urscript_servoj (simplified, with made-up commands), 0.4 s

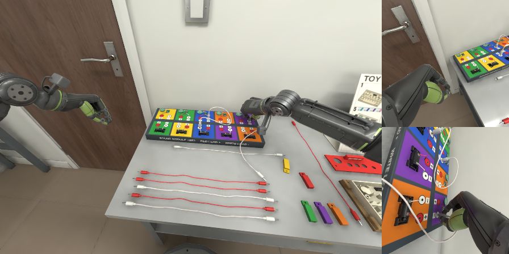R joints 86 44 -88 88 59 -46 -12, 649 -212 59, 47 -34 -82, 58 81 0, 0, tips 15 38 124, 16 57 125, 7 45 63, -10 43 56, -22 42 51. L joints 71 84 -57 108 93 -61 33, 468 347 142, 1 -39 -92, -100 -2 -1, 0, tips 14 -40 123, 18 -52 125, 6 -43 68, -10 -41 61, -21 -40 55. Torso joints 243. Base. Head 6 42. Camera 104 10 469, 74 7 -67, 10 -100 0
right: servoj([1.4997, 0.7739, -1.5386, 1.5330, 1.0372, -0.8099, -0.2013])
right: rq_move(255)
right: set_thumb([0.015, 0.038, 0.124])
right: set_index([0.016, 0.057, 0.125])
right: set_middle([0.007, 0.045, 0.063])
right: set_ring([-0.010, 0.043, 0.056])
right: set_little([-0.022, 0.042, 0.051])
left: servoj([1.2449, 1.4587, -1.0011, 1.8934, 1.6298, -1.0655, 0.5839])
left: rq_move(255)
left: set_thumb([0.014, -0.040, 0.123])
left: set_index([0.018, -0.052, 0.125])
left: set_middle([0.006, -0.043, 0.068])
left: set_ring([-0.010, -0.041, 0.061])
left: set_little([-0.021, -0.040, 0.055])
set_torso([0.243])
set_base([0.000, 0.000, 0.0000])
set_head([0.0999, 0.7331])

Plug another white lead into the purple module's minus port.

right: servoj([1.4982, 0.7738, -1.5409, 1.5299, 1.0418, -0.8112, -0.2057])
right: set_thumb([0.018, 0.062, 0.113])
right: set_index([0.021, 0.032, 0.114])
left: rq_move(254)
left: set_thumb([0.015, -0.044, 0.122])
left: set_index([0.018, -0.049, 0.125])
set_base([0.000, 0.000, -0.0001])
